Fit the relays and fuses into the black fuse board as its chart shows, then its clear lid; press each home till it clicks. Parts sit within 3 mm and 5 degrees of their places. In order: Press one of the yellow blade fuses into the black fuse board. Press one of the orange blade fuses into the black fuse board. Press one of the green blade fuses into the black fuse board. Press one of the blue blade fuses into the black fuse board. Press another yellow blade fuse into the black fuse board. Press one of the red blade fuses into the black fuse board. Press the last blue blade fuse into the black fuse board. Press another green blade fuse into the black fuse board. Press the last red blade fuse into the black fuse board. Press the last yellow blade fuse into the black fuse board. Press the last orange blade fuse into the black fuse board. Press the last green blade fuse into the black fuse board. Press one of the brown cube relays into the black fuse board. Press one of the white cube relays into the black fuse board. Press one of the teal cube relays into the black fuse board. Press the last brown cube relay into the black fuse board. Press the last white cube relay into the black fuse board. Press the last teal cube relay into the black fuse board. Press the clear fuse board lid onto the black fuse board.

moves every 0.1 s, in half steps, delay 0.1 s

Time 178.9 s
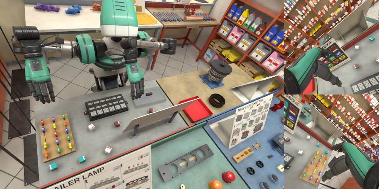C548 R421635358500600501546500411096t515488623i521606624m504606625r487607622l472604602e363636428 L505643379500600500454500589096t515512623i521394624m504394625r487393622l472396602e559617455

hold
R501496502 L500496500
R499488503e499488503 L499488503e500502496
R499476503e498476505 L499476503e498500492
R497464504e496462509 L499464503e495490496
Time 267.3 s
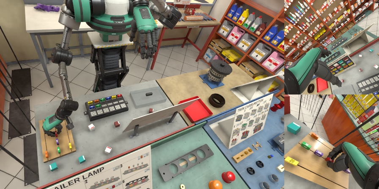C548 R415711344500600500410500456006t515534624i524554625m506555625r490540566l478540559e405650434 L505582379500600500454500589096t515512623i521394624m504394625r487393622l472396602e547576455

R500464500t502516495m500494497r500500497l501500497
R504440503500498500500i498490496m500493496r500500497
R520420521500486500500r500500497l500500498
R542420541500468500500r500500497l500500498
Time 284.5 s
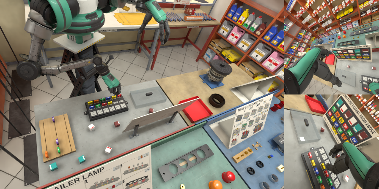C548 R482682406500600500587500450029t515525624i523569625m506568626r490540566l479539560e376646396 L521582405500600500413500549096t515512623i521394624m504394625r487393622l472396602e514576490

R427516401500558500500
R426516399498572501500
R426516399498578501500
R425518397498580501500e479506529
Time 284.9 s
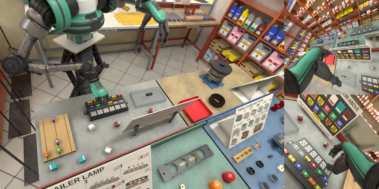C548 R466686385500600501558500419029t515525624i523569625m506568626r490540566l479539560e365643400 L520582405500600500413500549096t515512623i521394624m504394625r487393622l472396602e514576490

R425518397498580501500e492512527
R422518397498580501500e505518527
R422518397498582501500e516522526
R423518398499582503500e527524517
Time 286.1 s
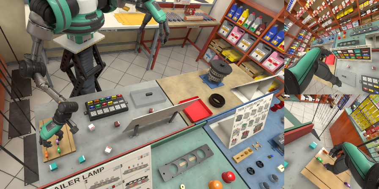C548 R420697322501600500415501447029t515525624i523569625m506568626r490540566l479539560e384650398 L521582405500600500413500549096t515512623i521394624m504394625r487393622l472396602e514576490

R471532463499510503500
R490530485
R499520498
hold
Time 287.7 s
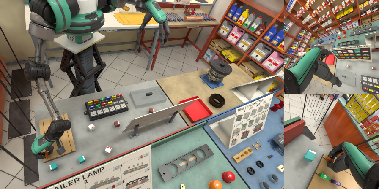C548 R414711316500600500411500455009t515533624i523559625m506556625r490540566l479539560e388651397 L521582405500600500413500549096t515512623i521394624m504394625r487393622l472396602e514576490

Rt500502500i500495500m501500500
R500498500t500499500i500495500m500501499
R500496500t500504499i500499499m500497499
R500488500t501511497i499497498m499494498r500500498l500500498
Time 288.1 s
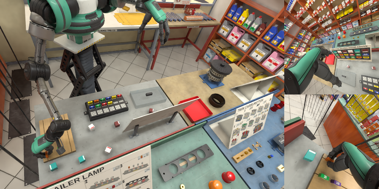C548 R414711316500600500411500455007t515533625i524554626m507555625r490540566l479539560e388651397 L521582405500600500413500549096t515512623i521394624m504394625r487393622l472396602e514576490

R501460502t501517495i499495498m499492497r500500497l501500497
R506432506t501517494i498493497m499492496r500500497e479492495
R525420530500490500500i498492497m499491496r500500497l501501497
R548426560500478500500t501515495r500500497
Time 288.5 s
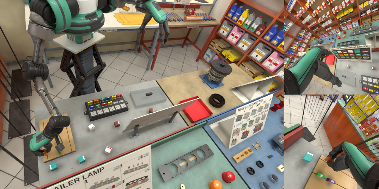C548 R415701317500600500411500455004t515536624i523555625m506554625r490540563l479539557e386650397 L521582405500600500413500549096t515512623i521394624m504394625r487393622l472396602e514576490

R569454588500462500500r500500497l500500498
R583482601500450500500r500500497l500500498
R588500609503442501500e470508534
R589502611503440501500r500501497l500501498e473502526
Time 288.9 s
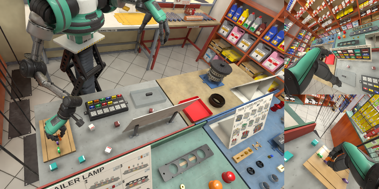C548 R430693335500600499428499431004t515535624i523555625m506554625r490540560l479540554e380652403 L521582405500600500413500549096t515512623i521394624m504394625r487393622l472396602e514576490

R588502609502440499500e481500519
R590502609502442499500e490502515
R591502610502442499500r500501499l500501498e499502507
R591502610502440499500e506504503
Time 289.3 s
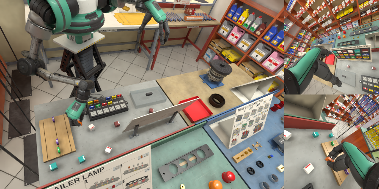C548 R448693357499600499462499408004t515535624i523555625m506554625r490541557l478541552e376652407 L520582405500600500413500549096t515512623i521394624m504394625r487393622l472396602e514576490

R591500610502440499500e513506500
R591500610502440499500r499501499e522508499
R590500609502440499500e531510499
R588500609502440499500e537510501
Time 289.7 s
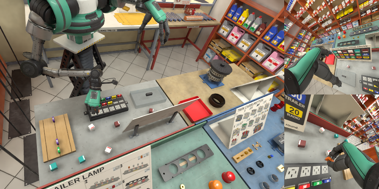C548 R466693380499600499503499400004t515535624i523555625m506554625r490542556l478542551e379654408 L521582405500600500413500549096t515512623i521394624m504394625r487393622l472396602e514576490

R588502609502444499500e546512505
R586504606502448499500e553514510
R576516591502462499500e552516517
R559530573502478499500e544514522
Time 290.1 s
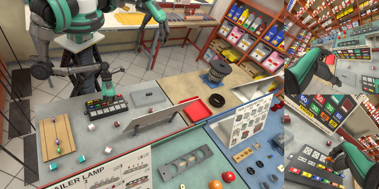C548 R484694401499600499540500408004t515535624i523555625m506554625r490542556l478542551e388656409 L521582405500600500413500549096t515512623i521394624m504394625r487393622l472396602e514576490

R534538543
R514538518
R502526504
hold
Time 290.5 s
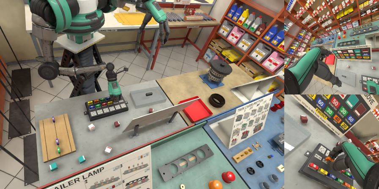C548 R490701409500600500545500411004t515535624i523555625m506554625r490542556l478542551e395658413 L521582405500600500413500549096t515512623i521394624m504394625r487393622l472396602e514576490

hold
R500500500500498500500
R500500500
Rt500515495r500501500
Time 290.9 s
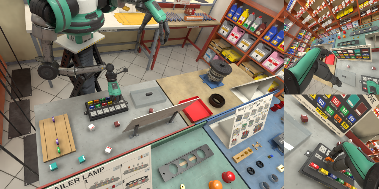C548 R490702409500600500546500411004t515535624i523555625m506554625r490542556l478542551e394658412 L521582405500600500413500549096t515512623i521394624m504394625r487393622l472396602e514576490

hold
R499500498496494500500
R497502499492490502500
R497504499495492503500
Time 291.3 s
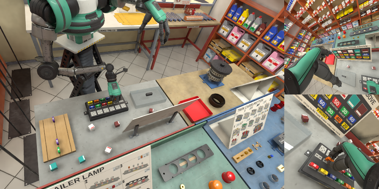C548 R489702409499600497549498413004t515535624i523555625m506554625r490543556l478542551e394658411 L521582405500600500413500549096t515512623i521394624m504394625r487393622l472396602e514576490

R500506500
R500510500
R500514500
hold
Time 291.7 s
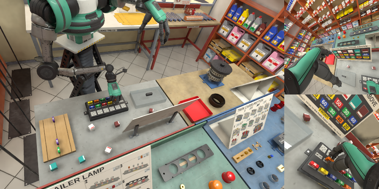C548 R489704409498600497550498414004t515535624i523555625m506554625r490543556l478542551e394658411 L521582405500600500413500549096t515512623i521394624m504394625r487393622l472396602e514576490

hold
R498504501
hold
Rt500519493i498491496m500489494l500500501
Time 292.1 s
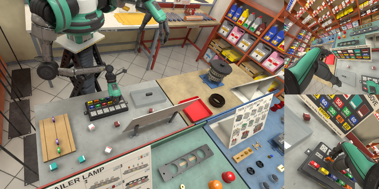C548 R489704408499600496550498414004t515535624i523555625m506554625r490543556l478542551e394658411 L520582405500600500413500549096t515512623i521394624m504394625r487393622l472396602e514576490

R500506500t502529487i497485494m499484491
R500510500t503534483i497483492m499482489
R500516500
R498522501t503534483l501500500
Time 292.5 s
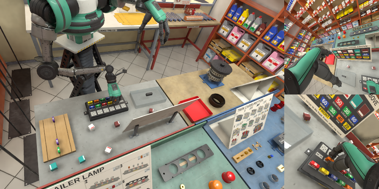C548 R489705408499600496550498414003t515536624i525554625m506553625r490543556l478542551e394658412 L520582405500600500413500549096t515512623i521394624m504394625r487393622l472396602e514576490

R498524501
R498526501
hold
Rt504535482i494485493m500484491
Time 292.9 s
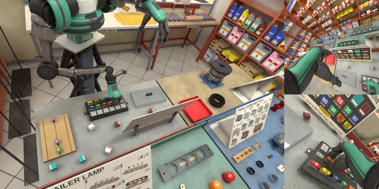C548 R490707408499600496550497413002t515535624i526553625m505552624r490543556l478542551e394658412 L520582405500600500413500549096t515512623i521394624m504394625r487393622l472396602e514576490

hold
R498518501
R497516499t504527489i498487495m500487493
R497510499t502509497i500496498m501495498
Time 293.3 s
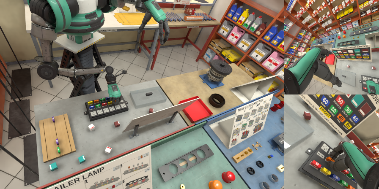C548 R490707409499600496550497414002t514536624i521554625m504553625r490543556l478542551e394658412 L520582405500600500413500549096t515512623i521394624m504394625r487393622l472396602e514576490

R497504499499500503500t501499500i501500500m501500500
R496500500t501499500i501501500m502501500
R497496499t500499500i501502500m501502500
R496490502504500498500t500498500i500502500m501502500
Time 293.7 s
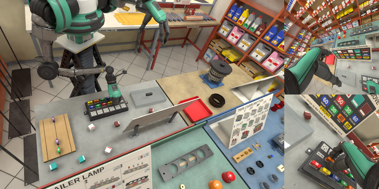C548 R490706408498600496550498414007t515533624i522556625m504555625r490543556l478542551e394658412 L521582405500600500413500549096t515512623i521394624m504394625r487393622l472396602e514576490

R494480501507500496500t500495500i500506500m501507500r500499501l500499501
R485462490507502496500t500490500i501511500m500512500r500500503l500500503
R475452470504508498500t500493500m501511500r500498505l500498505e481490476
R455462438500524500500i501506500r500499503l500499503
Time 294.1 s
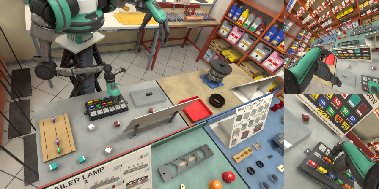C548 R487701407500600500549500413023t515526624i523565625m505564625r490543559l478541553e391657411 L521582405500600500413500549096t515512623i521394624m504394625r487393622l472396602e514576490

R437484411501540502500r500497504l501498504
R427496398500554500500m501501500r500498504
R424498396500562500500l501499503e470492498
R423498394498564501500r500500502e479494500
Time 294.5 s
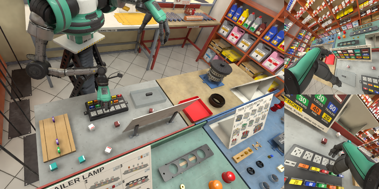C548 R475698389501600500521500402029t515524624i524568625m506569625r490539564l479539558e384655408 L521582405500600500413500549096t515512623i521394624m504394625r487393622l472396602e514576490

R423500394498566501500r500501501e488496502
R424500396498566501500r500501501e496500502
R424500396499566503500e504502500
R424500396499566503500e512502498
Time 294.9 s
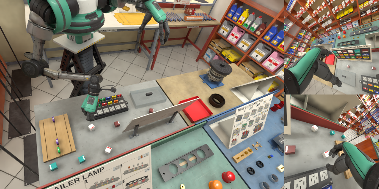C548 R459697368501600500475500403029t515524624i524568625m506569625r490540566l479539559e380654408 L521582405500600500413500549096t515512623i521394624m504394625r487393622l472396602e514576490

R426500395498566501500e520502491
R423500394498566501500e526500486
R424502396500566500500e533498478
R425500397500562500500e536494470
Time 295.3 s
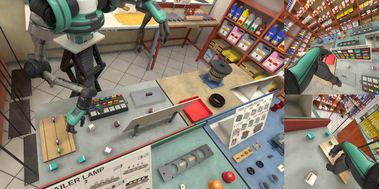C548 R443697346500600500434500425029t515524624i524568625m506569625r490540566l479539559e383654406 L521582405500600500413500549096t515512623i521394624m504394625r487393622l472396602e514576490

R428502400498556501500e535488463
R436508414499540503500
R450516432498522501500
R469526460498510501500
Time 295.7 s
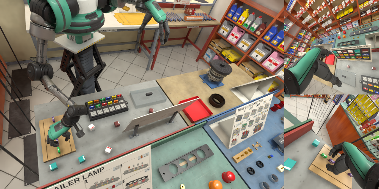C548 R429699327500600501413500451029t515524624i524568625m506569625r490540566l479539559e390652400 L521582405500600500413500549096t515512623i521394624m504394625r487393622l472396602e514576490

R486528482
R498520496
hold
hold
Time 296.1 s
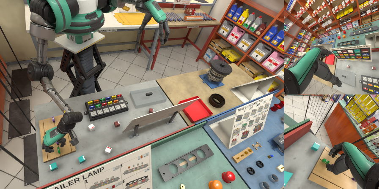C548 R426703323500600500411500454029t515524624i524568625m506569625r490540566l479539559e391651398 L521582405500600500413500549096t515512623i521394624m504394625r487393622l472396602e514576490

hold
R497512499500502500500t500502500i500498500m500497500
R497524499500504500500t500504500i500496500m500495500
R499532498m500495500
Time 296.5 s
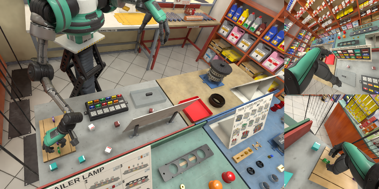C548 R426705323500600500411500454027t515525624i524567625m506567625r490540566l479539559e391652398 L521582405500600500413500549096t515512623i521394624m504394625r487393622l472396602e514576490

R499530498500502500500t500504500i500496500m500495500
R500524500t500503500i500496500m500495500
R501516502t500503500i500496500m500495500
Rt500503500i500496500m500495500
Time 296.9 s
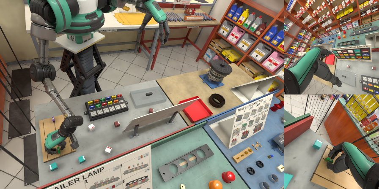C548 R426711322500600500410500456016t515530624i524562625m506561625r490540566l479539559e393652399 L521582405500600500413500549096t515512623i521394624m504394625r487393622l472396602e514576490

Rt500503500i500496500m500495500
Rt500504500i500496500m500495500
Rt500504500i500495500m500495500
Rt500502500i500495500m500499499
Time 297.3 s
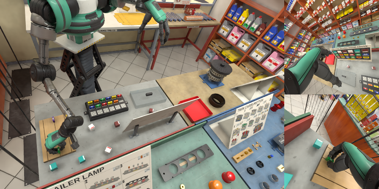C548 R426711323500600500410500456008t515533624i524557625m507555626r490540566l479539559e393652399 L521582405500600500413500549096t515512623i521394624m504394625r487393622l472396602e514576490

Rt500499500i500495500m500500499
R500496500t500504499i499499499m500496498
R500488500t501511497i499498498m499493498r500500498l500501499
R500462500t502517495i498495498m499492497r500500497l501500497
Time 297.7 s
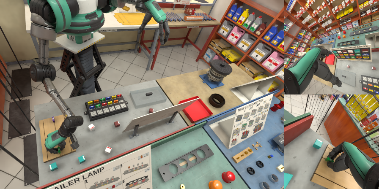C548 R426711323500600500410500456006t515533624i524554625m507554625r490540566l479539559e393652399 L521582405500600500413500549096t515512623i521394624m504394625r487393622l472396602e514576490

R503434505500498500500t502517494i499494497m499492496r500500497l501500497
R521418527500490500500i499492497m499491496r500500497l501501497e478498501
R544422556500478500500t501515495r500500497l501500498e478502510
R567450582500462500500r500500497l500500498e477508521
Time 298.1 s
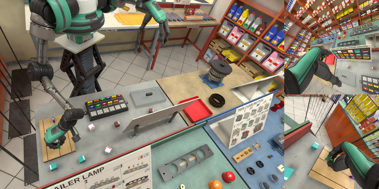C548 R430695328500600499414500449004t515535624i524555625m506554626r490540561l479540555e389652399 L521582405500600500413500549096t515512623i521394624m504394625r487393622l472396602e514576490

R581482600501450502500r500500497l500500498e478512530
R584500607501444502500e480512531
R585502609502442499500r500501498l500501498e484510525
R585502609502440499500e490506519
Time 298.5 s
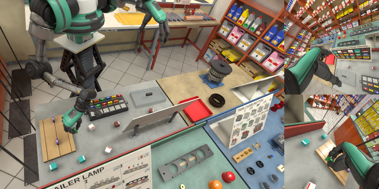C548 R445693346500600499435499424004t515535624i524554625m506553626r490540559l479540553e386654404 L521582405500600500413500549096t515512623i521394624m504394625r487393622l472396602e514576490

R585502609502440499500e498506513
R587500608502440499500r500501499l500501499e505504509
R587502608502440499500e513504507
R587500608502440499500e521504505
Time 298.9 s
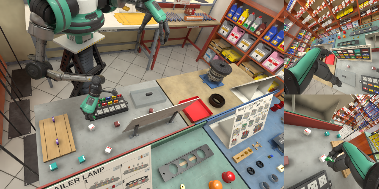C548 R463693368500600499472499404004t515535624i524554625m506553626r490541557l478541552e385655407 L520582405500600500413500549096t515512623i521394624m504394625r487393622l472396602e514576490

R587500608502440499500r499501499e527506504
R587500608502440499500e534508504
R586500606502440499500e540508506
R584502607502444499500e546508509
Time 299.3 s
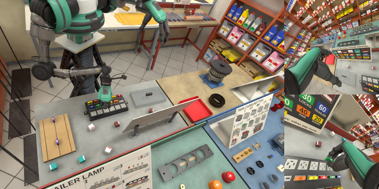C548 R482693393500600500519500402004t515535624i524554625m506553626r490542556l478541551e393657408 L521582405500600500413500549096t515512623i521394624m504394625r487393622l472396602e514576490

R582504603502450499500e552508513
R570516589502464499500e549508519
R555530568500478500500
R532538539
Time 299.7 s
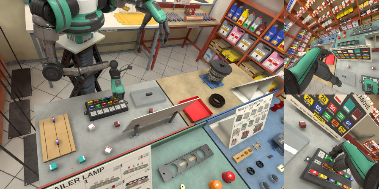C548 R495695410499600500543500410004t515535624i524554625m506553626r490542556l478541551e401658411 L521582405500600500413500549096t515512623i521394624m504394625r487393622l472396602e514576490

R513536516
R501524502501500497500
hold
hold
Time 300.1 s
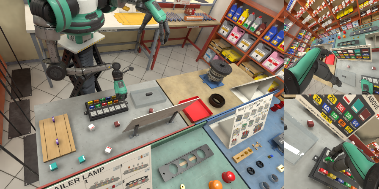C548 R499701413500600500545500411004t515535624i524554625m506553626r490542556l478541551e404659414 L521582405500600500413500549096t515512623i521394624m504394625r487393622l472396602e514576490

hold
R500502500497496504500
R501504497492494506500
R500506496494494506500
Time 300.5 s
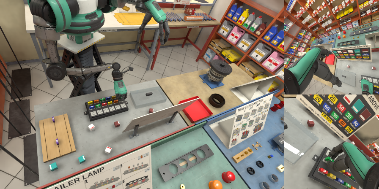C548 R498702413499600498547499412004t515535624i524554625m506553626r490542556l478541551e404659413 L521582405500600500413500549096t515512623i521394624m504394625r487393622l472396602e514576490

R499508498
R500512500500500500500
R498516501
hold
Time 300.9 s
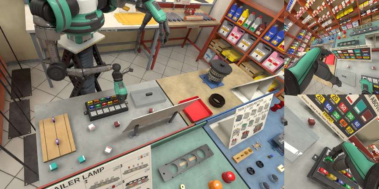C548 R498704413497600496548498412004t515535624i524554625m506553626r490542556l478541551e405659413 L521582405500600500413500549096t515512623i521394624m504394625r487393622l472396602e514576490

R498506501
hold
R500504500
Rt501519493i497491496m500490495r500501500
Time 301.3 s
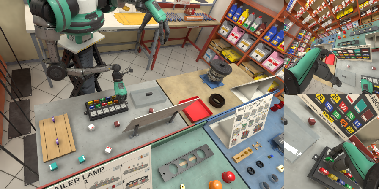C548 R498704413497600496548498412004t515535624i524554625m506553626r490542556l478541551e404659413 L520582405500600500413500549096t515512623i521394624m504394625r487393622l472396602e514576490

R500506500t502530487i496485494m499485492
R498510501t504534483i496483492m498483490
R498516501t504535483m497483490
R499522503
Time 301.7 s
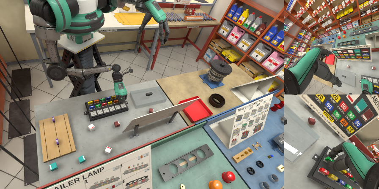C548 R498705412497600496548498412003t516535624i526553625m508553625r490543556l478541551e404659414 L520582405500600500413500549096t515512623i521394624m504394625r487393622l472396602e514576490

R499526503i493484492
R499526503
R501522502t504535482i493485493m498483490r500500499
hold
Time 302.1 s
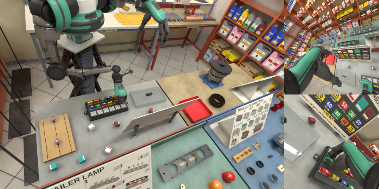C548 R498707412498600496548498412002t515535624i527552624m507552625r490543556l478541551e404659414 L520582405500600500413500549096t515512623i521394624m504394625r487393622l472396602e514576490

hold
hold
R498512501t504527489i497488495m499486493
R497506499t501510497i499496498m500495498
R498502501t500499500i500501500m499500500
